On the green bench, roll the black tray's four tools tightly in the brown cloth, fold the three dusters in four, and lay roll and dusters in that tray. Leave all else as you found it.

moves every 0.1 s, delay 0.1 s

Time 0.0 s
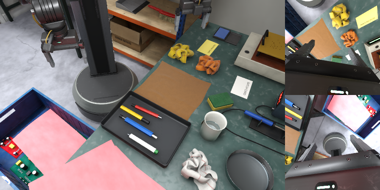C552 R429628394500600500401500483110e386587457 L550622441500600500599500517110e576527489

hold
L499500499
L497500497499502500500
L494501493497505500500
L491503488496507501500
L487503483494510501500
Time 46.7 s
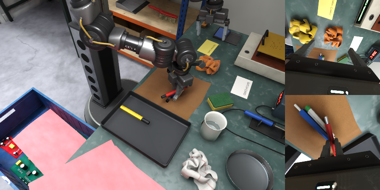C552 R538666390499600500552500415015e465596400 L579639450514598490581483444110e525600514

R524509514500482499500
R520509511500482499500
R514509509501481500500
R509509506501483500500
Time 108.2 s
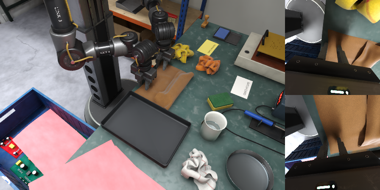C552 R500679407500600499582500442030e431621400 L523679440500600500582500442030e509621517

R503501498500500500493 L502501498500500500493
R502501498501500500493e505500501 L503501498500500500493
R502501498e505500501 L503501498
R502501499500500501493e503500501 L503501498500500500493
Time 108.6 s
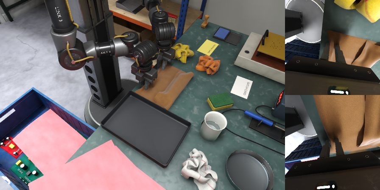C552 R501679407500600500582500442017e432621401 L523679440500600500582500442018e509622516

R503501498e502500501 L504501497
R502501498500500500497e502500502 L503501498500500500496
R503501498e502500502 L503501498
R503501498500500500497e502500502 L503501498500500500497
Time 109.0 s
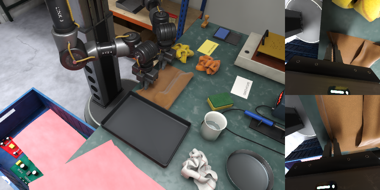C552 R501679406500600500582500442007e433621401 L524679439500600500582500442006e509621515

R503501498 L504501498
R503501498 L504501498
R503501498
hold
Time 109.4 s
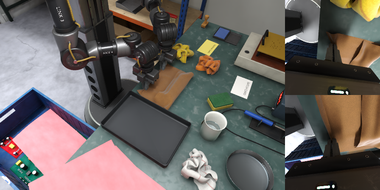C552 R502679406500600500582500442004e434621401 L525679438499600500582501442002e509621514

hold
R501501499500500500497
hold
hold
R502493499 L502493498500500499500
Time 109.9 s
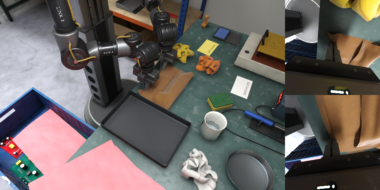C552 R502679406500600500582500442002e434621401 L525679438499600500582501442002e509621514

R502484499 L503484498501500498500
R503480498 L504480497502500498500e505499495
R504481497500500500504 L504480497502500499500e503499492
R505481496 L506480496502500499500e505499490
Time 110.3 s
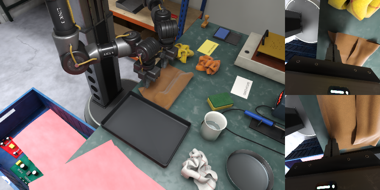C552 R504673405500600500582500442002e436619390 L527673437502600502582500442002e511621512

R506481496 L507481495502500499500
R508481494 L509482494502500499500
R510482493 L510483494503500499500
R511484493 L511484493503500498500
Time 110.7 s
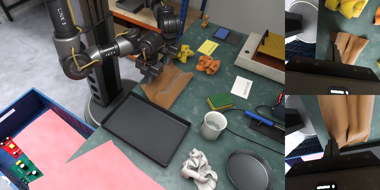C552 R506666403500600500582500442002e439617384 L529666435503600504582500442002e513621509

R512485492 L511485492
R513487491 L512486491502500499500
R513488491e514496493 L513488491502500499500
R514490491 L514490491
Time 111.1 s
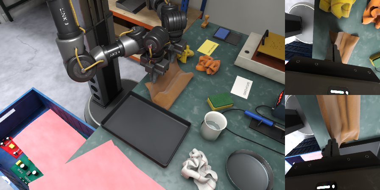C552 R511659399500600500582500442002e445616380 L534659432505600508582500442002e517620503

R513492491e510499500 L514492491
R513493491e506502507 L513492491
R513493491e504503511 L513493491
R513495491e506502510 L514495491
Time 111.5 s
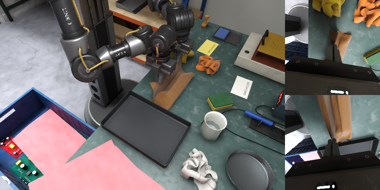C552 R517655395499600500582501442002e450616381 L541655427506599509582500442002e520618496

R514497491e509500507 L514497491
R515499490 L515499490
R516501489 L515501490
R516503490 L516503489
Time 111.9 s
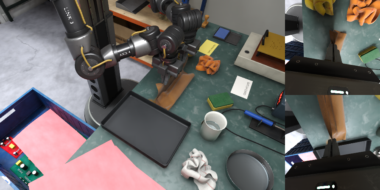C552 R523654391500600500582500442002e454615384 L547654423506599509582500442002e523616491

R515504490 L516504489
R515505490 L515505489
R515506489 L514506490
R514507491 L514507491
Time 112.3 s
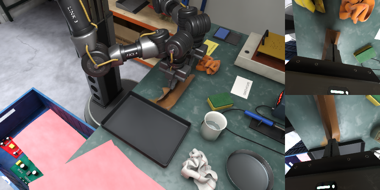C552 R529656387499600500582501442002e459615387 L552655419506599509582501442002e526615487

R513508492 L512508492
R511510493 L510510493
R510511493 L510511493
R508512494 L509512494
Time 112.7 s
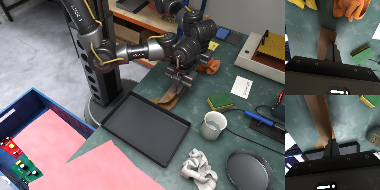C552 R535659383499600500582501442002e464615391 L558659415506599509582500442002e528613483

R507512495 L507512495
R505512496 L506512497
R504512498 L504512498
R503512498 L502512498
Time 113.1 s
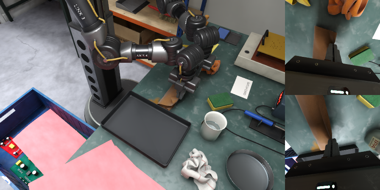C552 R538665380500600500582500442002e468614397 L561665413506599509582500442002e530611481

R502511499 L501511499
R501511499 L501511499
R500511500 L501511500
R499512500 L500512500
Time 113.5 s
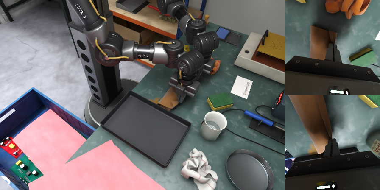C552 R539671380500600500582500442002e469614401 L562670412506599509582500442002e531611480

R498512501 L499512501
R497512503 L497512502
R497512503 L496512503
R497507501 L498507502
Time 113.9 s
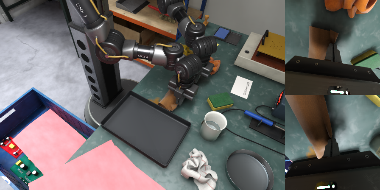C552 R538676381500600500582500442002e469615404 L561676413506599509582500442002e530611480

R499502500
R500500500
hold
hold
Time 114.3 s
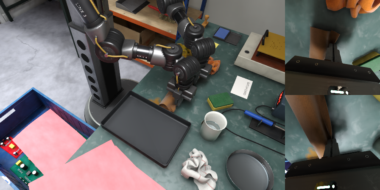C552 R538677381500600500582500442002e468615405 L561677413506599508582500442002e530611481

hold
hold
hold
R501501499500500500510 L500501500500500500510
R501502499500500500507 L501502499500500500507
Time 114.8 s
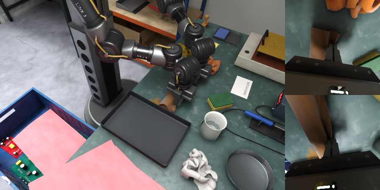C552 R538677381500600500582500442002e469615405 L561677413506599509582500442005e530611481

R502502499 L502502498
R502501499 L502501498
R502500499500500500497
hold
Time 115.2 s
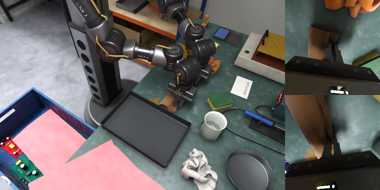C552 R538678380500600500582500442003e470614405 L562678413506599509582500442008e531611480

R500500500500500500512 L500500500500500500506
R501500499e497501498 L502500499
R503500498500500500519 L504500498500500500513
R504500496 L504500497
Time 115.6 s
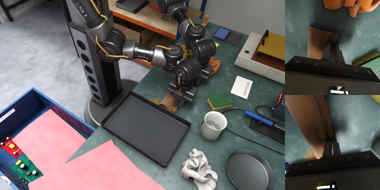C552 R539678380499600500582500442021e469614404 L562678412506599509582500442022e531610479

R505499497500500499504 L504500496
R505497498 L504497497
R503493499 L504494498
R502488499 L504491498499500500500
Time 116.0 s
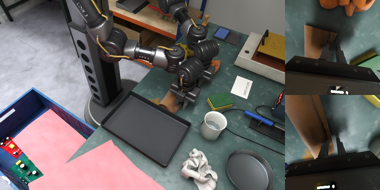C552 R541676379500600500582500442025e471614404 L564677411506599509582500442022e532609477

R502485499500500500505 L504488498499500500504
R503485499 L503486499
R502487499500500501509 L502485500499500501504
R501489502 L502486502
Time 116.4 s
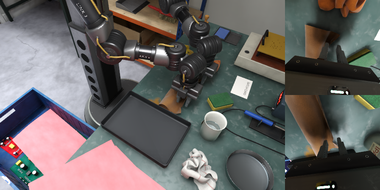C552 R542670378500600500582500442039e471614400 L566671410505600507582500442029e532609478

R500492504500500500510 L502487504499500501504
R500494507 L503487508499500501500
R499494509500500500509 L504487510498500501504
R499494512 L505487513
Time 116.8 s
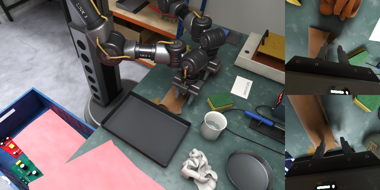C552 R542667381500600500582500442058e470614399 L567665413504600505582500442037e531611481

R499495514500500500509 L506486516499500501504
R499495517 L507486519499500501500
R498495519500500500509 L508486520498500501504
R497496522 L508485523
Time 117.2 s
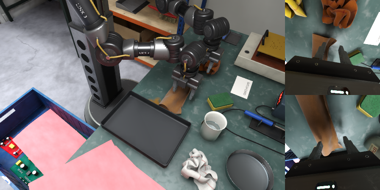C552 R542665388500600499582500442076e468614399 L570659421502600502582500442045e529614486

R497497523501500500510 L508485525499500501504
R497498525 L508485527499500502500
R496499525 L509485527499500502500
R497500517 L506490518
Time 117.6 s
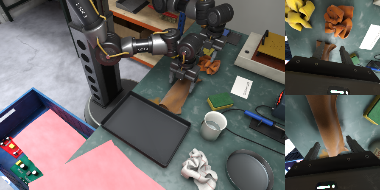C552 R540664398500600500582500442086e466615401 L574652432500600500582500442049e526616490

hold
L500500500
hold
hold
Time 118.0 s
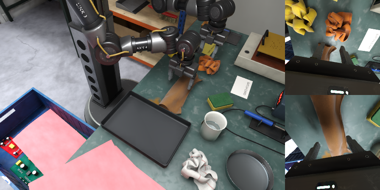C552 R540664400500600500582500442086e466615402 L574651433500600500582500442049e526616491

hold
R500505503500500500497
R501510504
R501512504
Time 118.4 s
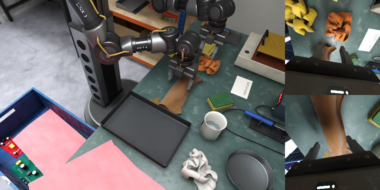C552 R540666401500600500582500442083e466615402 L574651434500600500582500442049e526616491

R501511502499500500496
R501507502
hold
Re496502502
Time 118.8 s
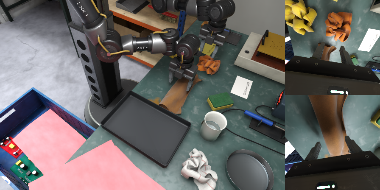C552 R541670402500600500582500442079e467616406 L574651434500600500582500442049e526616491

R500500500500500500497
R500502500
R500506501
R500509501e496502506
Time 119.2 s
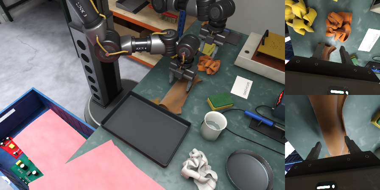C552 R541671402500600500582500442076e466616407 L574651434500600500582500442049e526616491

R500510501
R499509501
R499509500
R500509500
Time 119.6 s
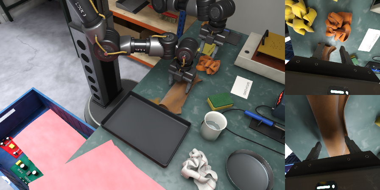C552 R541674402500600500582500442076e465616408 L574651434500600500582500442049e526616491

R501508501
R500507501
R500506500
R500505500
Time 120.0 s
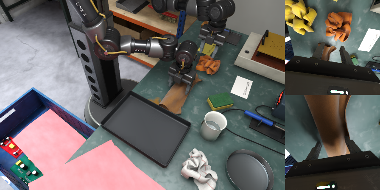C552 R541678402500600500582500442076e465616410 L574651434500600500582500442049e526616491

hold
hold
hold
R500500499500500500496
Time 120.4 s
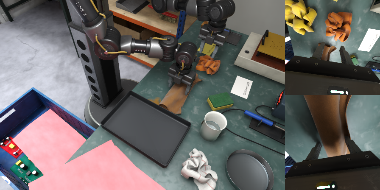C552 R541679402500600500582500442076e465616410 L574651434500600500582500442049e526616491

hold
R500500500
R500500500500500500496
R500500500500500500496
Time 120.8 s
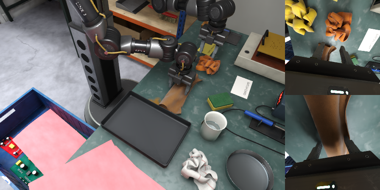C552 R541679402500600500582500442070e465616410 L574651434500600500582500442049e526616491

R499500500500500500496
R499500500500500500496
hold
R500500500500500500496
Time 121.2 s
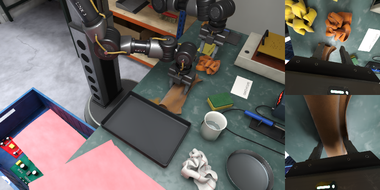C552 R541679402500600500582500442064e465616410 L574651434500600500582500442049e526616491

hold
R500499501500500500497
hold
R500500500
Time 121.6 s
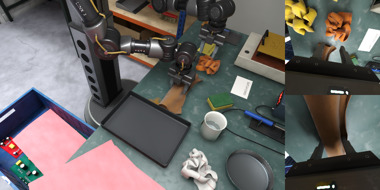C552 R541679402500600500582500442057e465616410 L574651434500600500582500442049e526616491

R500500500500500500496
R500500500
R500500500500500500497
hold
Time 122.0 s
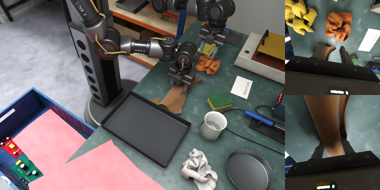C552 R541679402500600500582500442053e465616410 L574651434500600500582500442049e526616491

R500500500500500500496
hold
R499500500501500500496
R500500500
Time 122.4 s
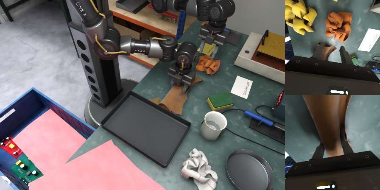C552 R541679402500600500582500442047e465616410 L574651434500600500582500442049e526616491

R500501500500500500496
hold
R500501500500500501496
hold
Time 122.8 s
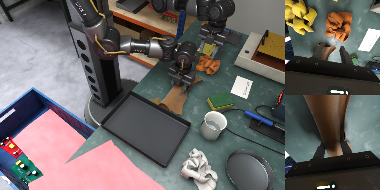C552 R541678402500600500582500442044e465616410 L574651434500600500582500442049e526616491

R500501500500500500496
hold
R499501500500500500496
hold
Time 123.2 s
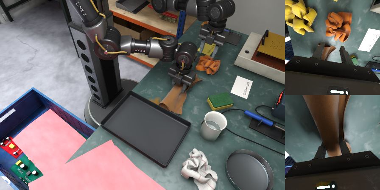C552 R541679402500600500582500442038e465616410 L574651434500600500582500442049e526616491

R500501500500500500496
hold
R500501500500500500496
hold
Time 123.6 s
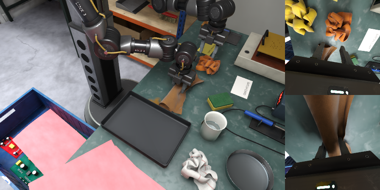C552 R541679402500600500582500442037e465616410 L574651434500600500582500442049e526616491

hold
hold
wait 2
R499498500
R499494500
